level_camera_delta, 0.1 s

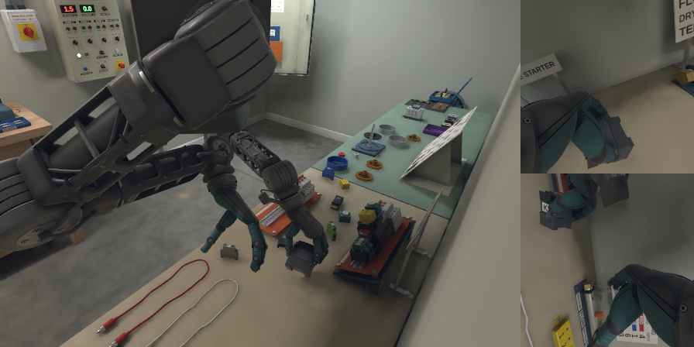R -53 473 452, -28 72 -64, 93 4 -35, 96, tips 15 -12 123, 21 106 124, 4 106 125, -13 107 122. L 121 599 572, -11 97 -20, -86 1 50, 52, tips 17 -13 124, 21 -81 125, 4 -81 125, -13 -80 121. Base. Camera 687, 1 51 86, 100 -2 0

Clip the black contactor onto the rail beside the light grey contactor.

R500500500500500500500t500500500i500500500r500500500 L492494552515503491486t502451482i499530493m501517496r501508499 B500500500
